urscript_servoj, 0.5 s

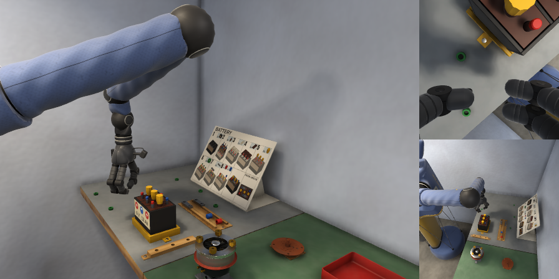R joints 117 32 -120 127 -66 9 -24, 592 -130 110, -1 -2 -100, -91 -42 2, 34, tips 0 -29 158, 15 27 160, -15 27 160. Torso joints 683. Base. Camera -54 -1042 558, 76 61 -23, 63 -78 1
servoj([2.0336, 0.5597, -2.0901, 2.2227, -1.1571, 0.1652, -0.4141])
rq_move(199)
set_thumb([0.000, -0.029, 0.158])
set_index([0.015, 0.027, 0.160])
set_middle([-0.015, 0.027, 0.160])
set_torso([0.683])
set_base([0.000, 0.000, 0.0000])

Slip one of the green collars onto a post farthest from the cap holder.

servoj([1.9167, 0.3668, -2.0766, 2.1593, -1.0967, 0.0749, -0.4846])
set_index([0.015, 0.028, 0.160])
set_base([0.000, 0.000, 0.0002])
